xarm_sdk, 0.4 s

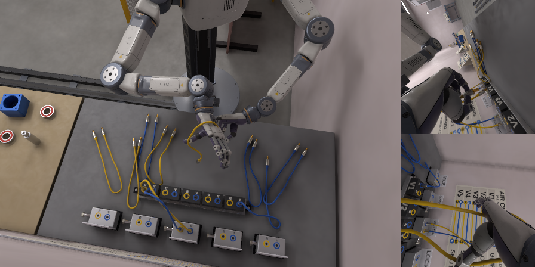R 677 -273 264, 57 -66 -50, 82 52 25, 96, tips 15 -36 107, 21 129 108, 4 130 109, -13 130 105, -31 124 84. L 597 -189 128, 61 -72 -33, 76 65 -1, 0, tips 14 -35 106, 19 -56 109, 6 -45 63, -10 -43 56, -22 -42 51. Base. Camera 962 -377 1184, -36 12 -92, 34 94 -1
right.set_servo_cartesian([677.1, -273.3, 263.8, 153.8, 56.3, 100.2])
right.set_gripper_position(850)
right.move_thumb(15.1, -35.8, 107.5)
right.move_index(21.3, 129.0, 107.9)
right.move_middle(4.2, 129.5, 109.2)
right.move_ring(-12.5, 129.9, 104.9)
right.move_little(-30.7, 124.2, 84.2)
left.set_servo_cartesian([597.4, -189.1, 127.8, -178.3, 70.6, 132.3])
left.set_gripper_position(3)
left.move_thumb(14.0, -35.3, 106.0)
left.move_index(18.6, -56.1, 109.4)
left.move_middle(6.4, -45.3, 62.7)
left.move_ring(-10.0, -43.0, 56.1)
left.move_little(-22.0, -42.2, 50.6)
base.move(0.0, 0.0, 0.0)

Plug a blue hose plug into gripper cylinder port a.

right.set_servo_cartesian([685.4, -266.4, 267.6, 143.3, 52.3, 95.6])
right.move_thumb(15.1, -36.0, 107.4)
right.move_index(21.0, 129.8, 107.2)
right.move_middle(4.2, 129.5, 109.3)
right.move_ring(-12.5, 130.0, 104.8)
right.move_little(-30.8, 124.6, 84.0)
left.set_servo_cartesian([596.1, -188.3, 124.3, -178.3, 70.6, 132.2])
left.move_thumb(20.3, -57.3, 92.0)
left.move_index(23.5, -34.0, 91.9)
left.move_middle(6.4, -45.0, 63.0)
left.move_ring(-10.3, -42.5, 55.9)
left.move_little(-21.7, -42.2, 50.5)
